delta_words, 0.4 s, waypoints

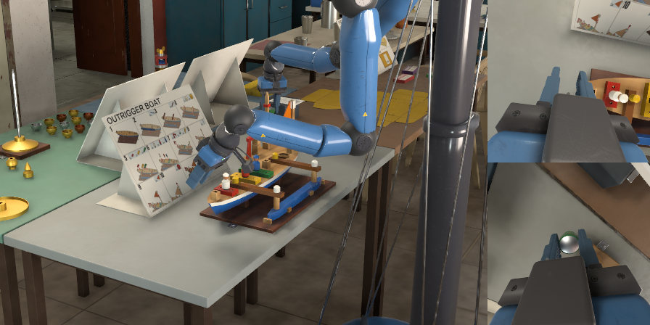R 94 815 2754, -6 98 17, 96 0 29, 32. L -123 758 1921, -50 82 29, 51 0 86, 31. Base. Camera 901, 0 35 94, 100 0 0

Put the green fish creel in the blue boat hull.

R up 146 near 18 ccw 9 close 10 L right 0 B500500500
